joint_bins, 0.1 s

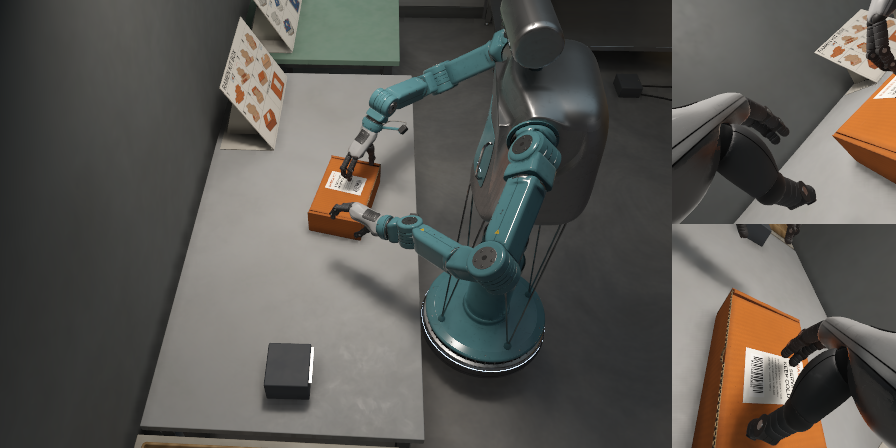R joints 48 20 -55 97 42 -68 7, 488 -10 129, 3 2 -100, 64 77 3, 81, tips 16 -4 123, 20 94 125, 4 92 125. L joints 50 72 -80 118 -33 -25 103, 495 247 168, 53 -23 -82, -75 33 -58, 67, tips 15 -6 125, 21 -88 126, 4 -88 126. Torso joints 365. Base. Camera 350 1373 1485, 10 -65 -76, -99 -13 -2

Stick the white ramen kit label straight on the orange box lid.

122 142 133 143 126 129 136 255 128 125 128 128 130 128 128 132 128 128 128 128 128 128 128 128 255 128 132 127 128 127 128 128 123 128 128 128 128 128
